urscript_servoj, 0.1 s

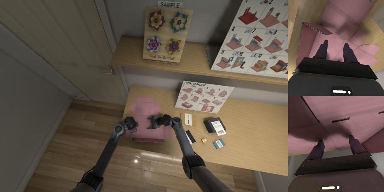R joints 9 2 -3 56 -62 -40 -33, 404 -43 21, 2 65 -76, -100 3 0, 80. L joints -4 4 -21 95 -36 -87 -16, 357 87 92, 3 -1 -100, 96 29 3, 50. Torso joints 732. Base. Head 0 63. Camera 223 0 945, 45 0 -89, 0 -100 0
servoj([0.1620, 0.0283, -0.0561, 0.9762, -1.0812, -0.7037, -0.5788]) # right
rq_move(38) # right
servoj([-0.0775, 0.0625, -0.3657, 1.6625, -0.6240, -1.5265, -0.2783]) # left
rq_move(120) # left
set_torso([0.732])
set_base([0.000, 0.000, 0.0000])
set_head([0.0011, 1.1008])

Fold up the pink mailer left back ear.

servoj([0.1583, 0.0273, -0.0711, 0.9576, -1.0527, -0.7004, -0.6046]) # right
servoj([-0.0593, 0.0509, -0.3431, 1.6259, -0.5527, -1.5208, -0.2074]) # left
set_torso([0.731])
